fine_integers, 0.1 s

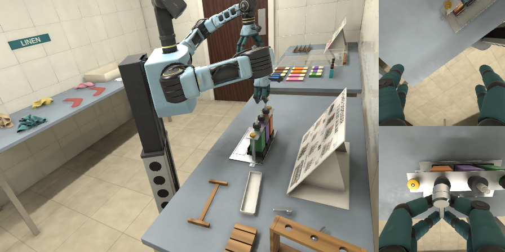R 435 71 205, -4 0 -100, -51 -86 2, 0, tips 18 -4 124, 19 2 125, -19 9 128, -19 -9 128. L 439 288 401, 0 0 -100, -93 -36 0, 112, tips 19 66 131, 19 -67 131, -19 -66 131, -19 66 131. Base. Camera 153 -1004 686, -7 89 -46, 99 -1 -17
43469,7119,20489,30159,-8368,-681,0,1827,-388,12434,1857,242,12483,-1857,857,12835,-1857,-851,12802,43933,28821,40088,-25864,17788,6,11170,1857,6621,13106,1857,-6660,13059,-1857,-6588,13070,-1857,6575,13099,0,0,0

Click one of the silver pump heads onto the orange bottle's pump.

43234,7258,21134,30348,-8407,-1700,0,1827,712,11934,1857,-1858,10983,-1857,-2243,10635,-1857,2249,10702,43831,28821,40118,-25851,17780,4,11136,1857,6617,13070,1857,-6652,13065,-1857,-6580,13077,-1857,6506,13128,-9,17,-1
